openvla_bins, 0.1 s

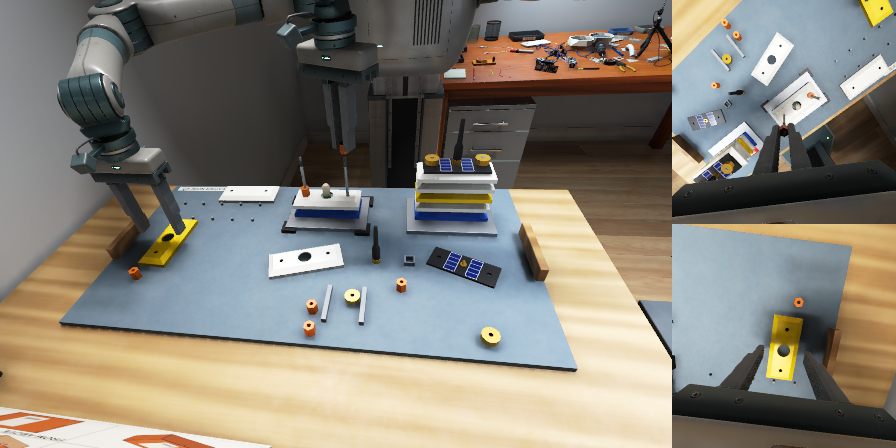R -357 4 707, 9 76 64, -98 -5 20, 73. L 14 -151 640, 9 76 64, -78 -35 52, 15. Base. Camera 1344, -9 -76 -64

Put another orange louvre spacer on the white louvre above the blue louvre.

129 133 132 128 128 129 145 128 129 129 127 129 129 18 128 128 128
